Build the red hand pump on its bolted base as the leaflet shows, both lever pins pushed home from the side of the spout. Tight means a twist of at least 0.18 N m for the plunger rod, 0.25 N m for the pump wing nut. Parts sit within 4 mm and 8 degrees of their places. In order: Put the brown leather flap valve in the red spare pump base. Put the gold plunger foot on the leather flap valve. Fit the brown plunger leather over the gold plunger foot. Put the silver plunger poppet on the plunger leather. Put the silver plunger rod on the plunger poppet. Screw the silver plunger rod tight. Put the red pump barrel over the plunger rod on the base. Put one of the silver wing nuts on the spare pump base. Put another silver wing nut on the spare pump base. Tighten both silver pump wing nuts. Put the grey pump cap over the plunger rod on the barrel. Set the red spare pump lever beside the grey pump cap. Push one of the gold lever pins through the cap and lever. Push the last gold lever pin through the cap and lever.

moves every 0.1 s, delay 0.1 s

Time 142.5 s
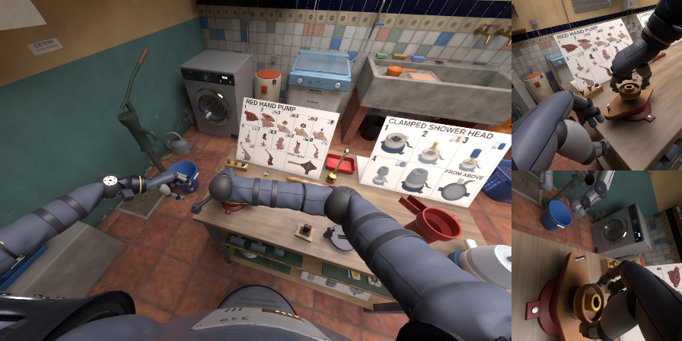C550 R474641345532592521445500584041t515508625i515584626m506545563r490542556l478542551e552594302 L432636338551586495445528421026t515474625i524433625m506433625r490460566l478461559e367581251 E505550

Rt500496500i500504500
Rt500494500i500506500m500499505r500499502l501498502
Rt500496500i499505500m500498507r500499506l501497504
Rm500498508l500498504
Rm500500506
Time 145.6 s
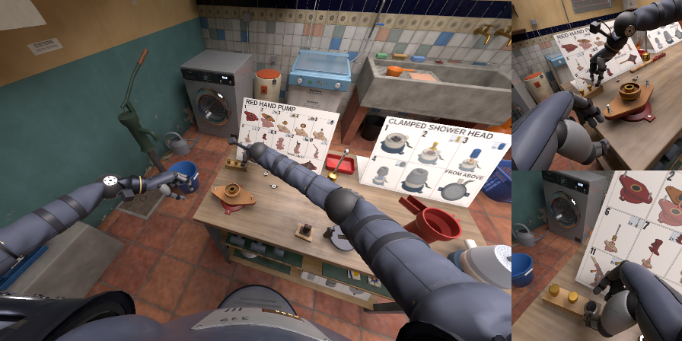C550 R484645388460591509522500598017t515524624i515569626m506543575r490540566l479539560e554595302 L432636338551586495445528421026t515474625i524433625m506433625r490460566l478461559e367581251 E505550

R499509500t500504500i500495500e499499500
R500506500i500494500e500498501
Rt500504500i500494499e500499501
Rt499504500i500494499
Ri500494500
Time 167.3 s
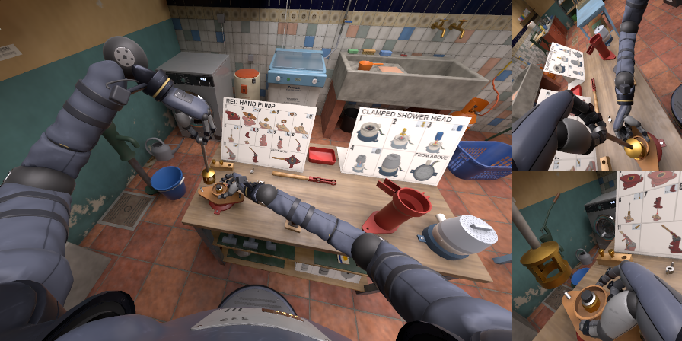C550 R463642347418557494492500600036t516512625i515581625m506544565r490541558l479541553e572615281 L459577345500600500400500498000t515460625i523444625m506445625r490457556l478459551e389570300 E505550

L501501501500500497500
L502503502500501496500
Rt501537491m500501499r500502499l500501499 L502506502500501495500
L502509501500501495500
L502511501500501495500t501484494m500508496
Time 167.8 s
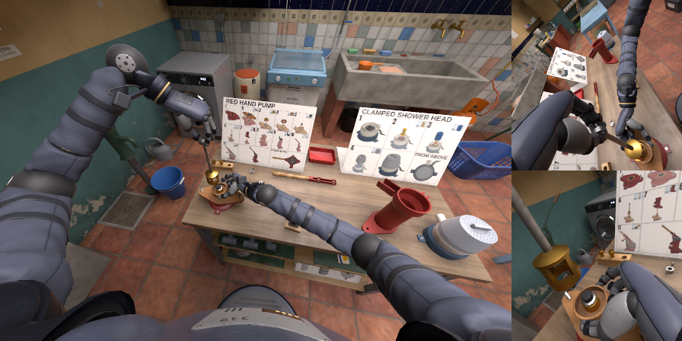C550 R463642347418557494492499600036t516512624i515581625m506545563r490542556l478542551e572615281 L460579346507600500400507499000t515460625i523444625m506445625r490457556l478459551e389572299 E505550

L502511501501501495500
L502511501500501496500
L502511501500500497500
L501510501500500498500
L500507501
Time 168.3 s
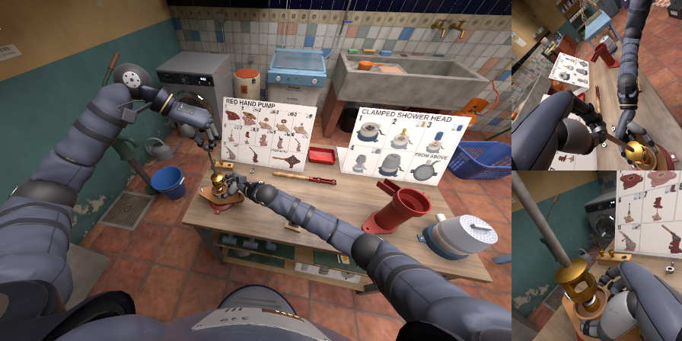C550 R463642347418557494492500600037t515512624i515581625m506545562r490543556l478542551e572615281 L462586346514599500401514500000t515460624i523445625m507445625r490457556l478459551e388578295 E505550

L500504500
hold
hold
hold
hold
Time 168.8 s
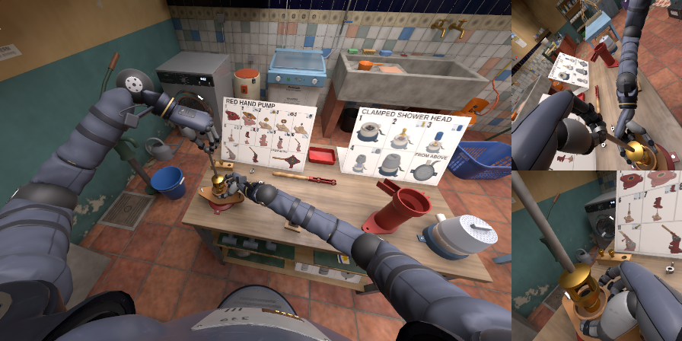C550 R463642347418557494492500600037t515512624i515581625m506545562r490543556l478542551e572615281 L462587346515599500401515500000t515460624i523445625m507445625r490457556l478459551e387578295 E505550

L500500500
L499501500
L499502500
L499502500
L499503500
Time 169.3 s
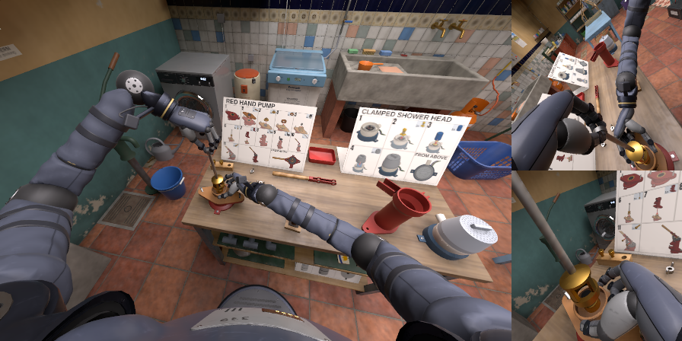C550 R463642347418557494492500600037t515512624i515581625m506545562r490543556l478542551e572615281 L461588346515599500401515500000t515460624i523445625m507445625r490457556l478459551e387579294 E505550

L499504500
L500504500
Rt500537491 L500503500
L500502500
L500501500
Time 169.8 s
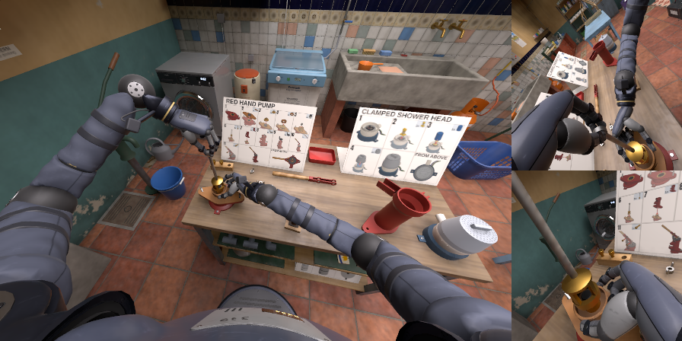C550 R463642347418557494492500600037t515512624i515581625m506545562r490543556l478542551e572615281 L461590346515599500401515500000t515460624i523445625m507445625r490457556l478459551e387580293 E505550

L500501500
hold
hold
hold
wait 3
L499500500
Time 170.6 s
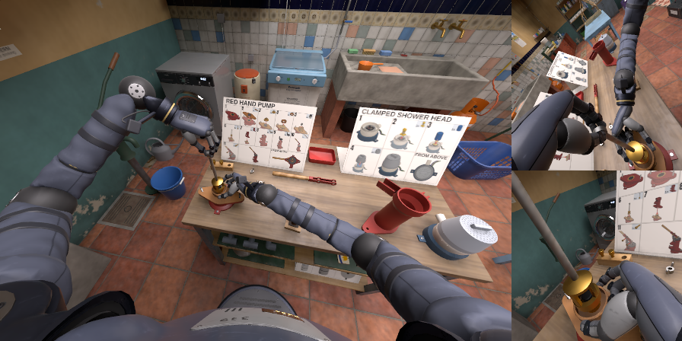C550 R463642347418557494492500600037t515512624i515581625m506545562r490543556l478542551e572615281 L461591346515599500401515500000t515460624i523445625m507445625r490457556l478459551e387580293 E505550

hold
L500501501
L500501501
L500502500
L500502500
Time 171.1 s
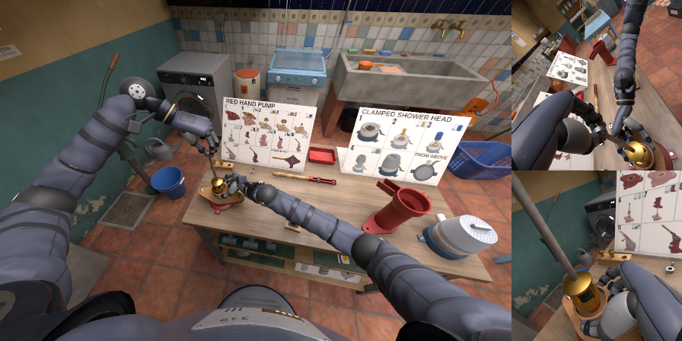C550 R463642347418557494492500600037t515512624i515581625m506545562r490543556l478542551e572615281 L461592347515599500401515500000t515460624i523445625m507445625r490457556l478459551e387580293 E505550

L500502500
hold
hold
hold
L500500500
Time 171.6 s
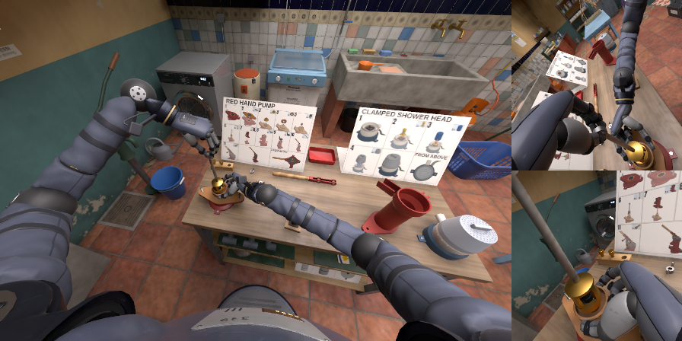C550 R463642347418557494492500600037t515512624i515581625m506545562r490543556l478542551e572615281 L461593347515599500401515500000t515460624i523445625m507445625r490457556l478459551e387580293 E505550

L500502500
L501504499
L501505499
L501504499
L501503499
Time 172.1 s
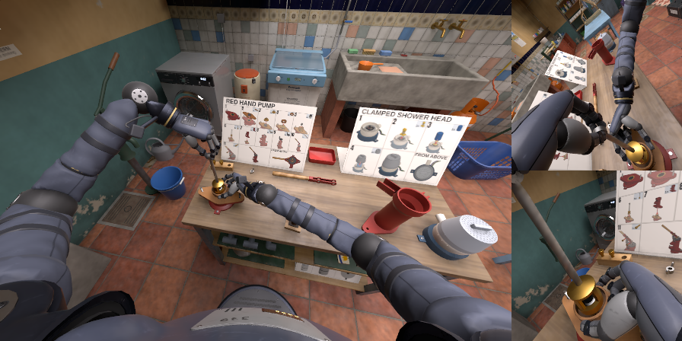C550 R463642347418557494492500600037t515512624i515581625m506545562r490543556l478542551e572615281 L461594346515599500401515500000t515460624i523445625m507445625r490457556l478459551e387581292 E505550

L501502499
hold
hold
L503500500501510508500t501486495i499509496m498509496
L505500500501521515500
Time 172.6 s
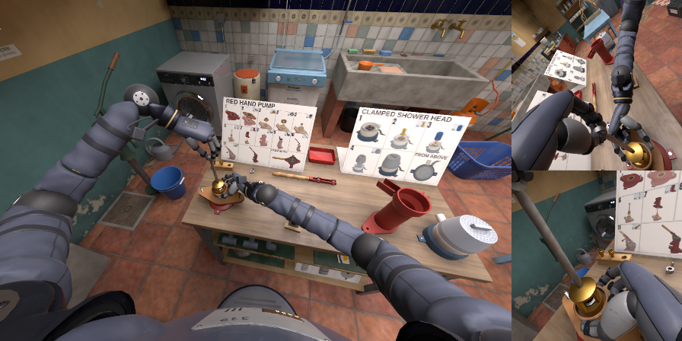C550 R463642347418557494492500600037t515512624i515581625m506545562r490543556l478542551e572615281 L461595346513599500401513502000t515460624i523444625m507445625r490457556l478459551e387582292 E505550

R501503500 L505499501502533512500t501487495m499508496
L502499500501543505500i499509497m500506497e529488528
Re502498503 L500500499500547501500m500505498e523476526
L499500499500548500500i499508497e518463524
L499499500500548500500e518456522
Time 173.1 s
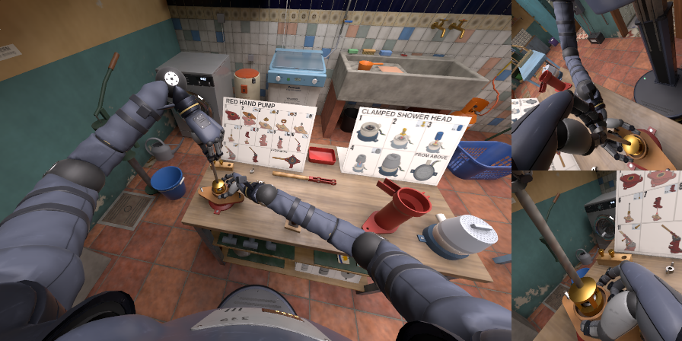C550 R463642347418557494492500600037t515512624i515581625m506545562r490543556l478542551e572615281 L462595346500600500425500566001t516461625i524445625m506446625r490457556l478459551e399574306 E505550

L500499500500548500500e521458519
L500500500500548500500e522457516
Re500502501 L500500500500548500500e523453513
L499499500500547500500e525451510
L499500500500547500500e524455506
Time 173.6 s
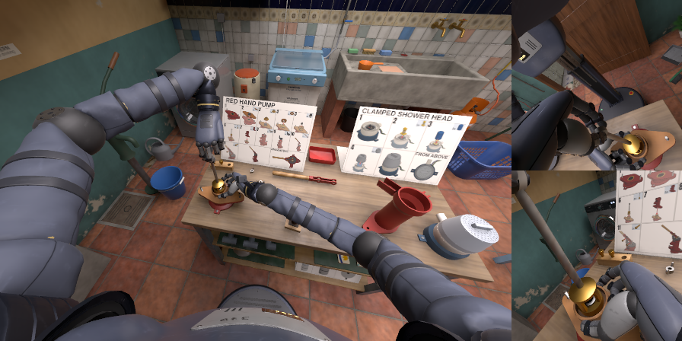C550 R463641347418557494492500600037t515512624i515581625m506545562r490543556l478542551e573614282 L462595346500600500513500599001t516461625i524445625m506446625r490457556l478459551e413545317 E505550

L499500500501548500500e522464504
L499500500501545500500t499490497i499506498m500504498e515474501
Rt500537491 L499500500500527501500t500496499i499502499m500501499e509485500
Lt500501500i500499500m500499500e505490499
L500500500500500500500t500502500i500498500m500498500
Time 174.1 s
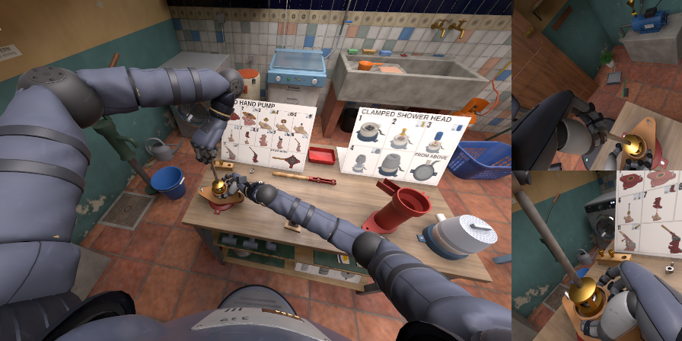C549 R463642347418557494492500600037t514512624i515581625m506545562r490543556l478542551e572614282 L461595346500600500566500575003t516462625i524444625m506445625r490457556l478459551e420533318 E505550

L500500500500498500500t500503500i500497500m500497500e501495499
L500500500500497500500t500503500i500496500m500495500e501495499
L500499500500494500500t499509499i500493500m500491500r500501502l500501503
L501496500500479500500t499507499r500502506
L501492501500462499500r500501504l501502506e489502497
